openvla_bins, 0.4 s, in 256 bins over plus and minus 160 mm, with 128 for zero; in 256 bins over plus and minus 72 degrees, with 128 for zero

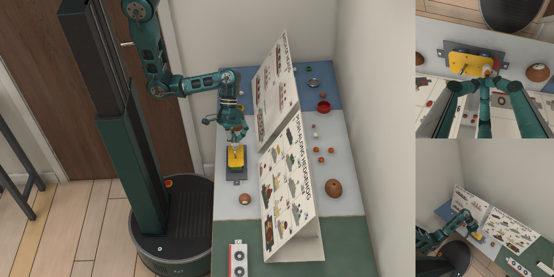R 107 -1 1786, 24 69 69, 37 -72 59, 0, tips 0 -8 151, 8 5 151, -8 4 150. Base. Camera 1417, -12 -67 -73

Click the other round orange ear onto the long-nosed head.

128 128 128 128 128 128 31 128 117 130 137 133 131 119 133 131 128 128 128
